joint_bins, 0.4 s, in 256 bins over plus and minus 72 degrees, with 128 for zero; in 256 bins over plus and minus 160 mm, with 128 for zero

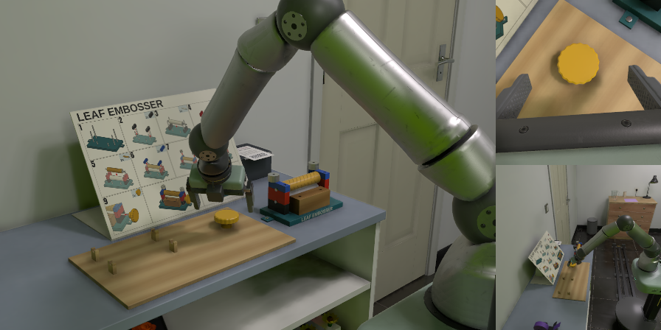R joints -29 43 -22 101 -38 28 96, 636 14 75, 36 -45 -82, -77 -64 1, 110. Torso joints 502. Base. Camera -312 778 576, 71 -63 -32, -66 -75 0

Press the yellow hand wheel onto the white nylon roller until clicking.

130 132 127 126 128 125 128 191 128 128 128 128
